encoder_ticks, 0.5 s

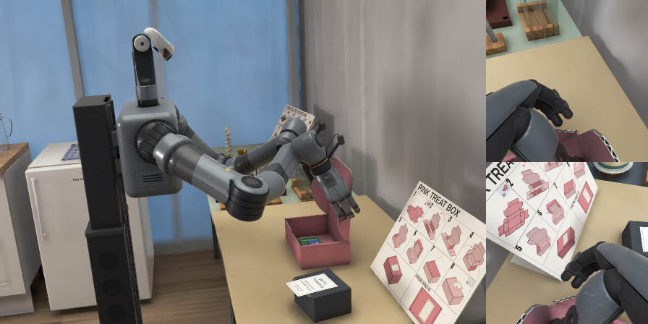R joints 47 55 -53 116 42 -92 167, 617 -160 986, 51 44 -74, 5 -87 -48, 54, tips 16 11 124, 27 82 125, 6 82 125, -16 83 121. L joints 35 12 -33 101 5 -107 143, 623 65 983, 49 -45 -75, -8 -88 47, 53, tips 15 -13 123, 27 -82 124, 6 -82 125, -16 -83 121. Torso joints 681. Base. Camera 122 -1598 1562, 12 95 -28, 99 -14 -6
2579,2669,1447,3364,2522,1006,3945,54,16,11,124,27,82,125,6,82,125,-16,83,121,2441,2188,1668,3196,2107,829,3675,53,15,-13,123,27,-82,124,6,-82,125,-16,-83,121,681,0,0,2048

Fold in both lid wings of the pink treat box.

2362,2378,1650,3363,2196,868,4010,54,17,11,124,27,81,125,6,82,125,-16,79,122,2386,2125,1651,3227,2008,840,3928,53,20,-12,123,27,-81,124,6,-81,124,-16,-81,121,681,0,0,2048
